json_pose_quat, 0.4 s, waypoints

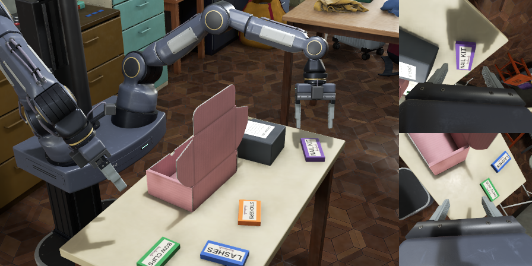R 449 -327 920, 38 28 -88, 87 -42 24, 78. L 674 275 860, 22 -32 -92, 82 57 0, 83. Base. Camera 1189 -976 1594, -52 69 -50, 81 59 -2
{"right": {"position": [0.449, -0.327, 0.920], "rotation": [0.012, -0.808, -0.537, -0.240], "gripper": 0.078}, "left": {"position": [0.674, 0.275, 0.860], "rotation": [0.176, 0.456, 0.867, -0.094], "gripper": 0.083}, "base": [0.000, 0.000, 0.000]}

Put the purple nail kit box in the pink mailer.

{"right": {"position": [0.520, -0.327, 0.890], "rotation": [-0.064, -0.759, -0.645, -0.066]}}
